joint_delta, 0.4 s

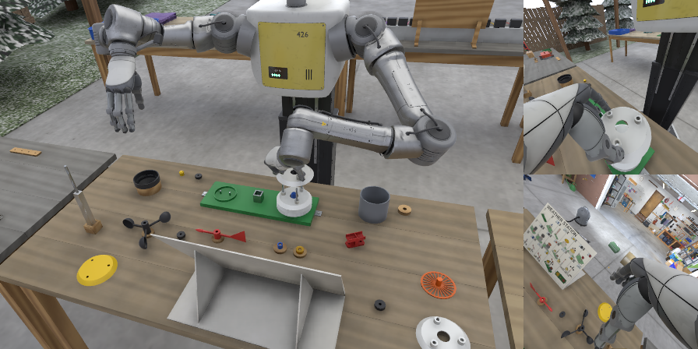R joints 53 82 -30 133 77 -78 49, 566 -301 413, 0 0 -100, 97 26 0, 104, tips 9 -10 133, 25 112 135, 6 113 135, -11 113 131. L joints 50 41 -52 119 107 -86 -22, 398 64 176, -41 19 -89, 37 93 2, 48, tips 11 -7 134, 17 -95 135, 7 -48 69, -11 -46 61. Torso joints 792. Base. Camera 1284 325 847, -75 -30 -59, -32 94 -7

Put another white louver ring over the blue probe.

R500500500500500501500500t500500500i500500500m500500500r500500500 L497469472477482486463485t500490500i500509500m500501500r500500500
